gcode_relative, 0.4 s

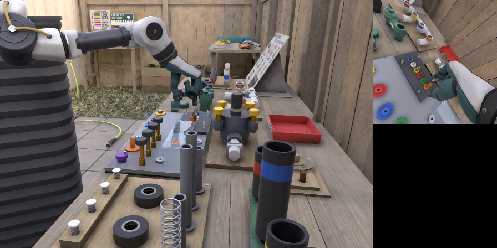R 451 -402 102, 0 0 -100, 100 -5 0, 23, tips 15 23 127, 17 75 129, 5 45 94, -10 41 62, -21 40 55. Base. Camera 127 -1180 326, 36 87 -33, 92 -39 0

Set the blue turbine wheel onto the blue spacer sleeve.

G91 G1 X0.0 Y0.0 Z0.0 A0.0 B0.0 C0.0 S96.0
M100 (thumb) 0.4 -18.6 -3.7
M100 (index) 4.0 12.4 -3.2
M100 (middle) 0.9 34.9 12.3
M100 (ring) 0.1 -0.2 2.8
M100 (little) -0.2 -1.0 3.2
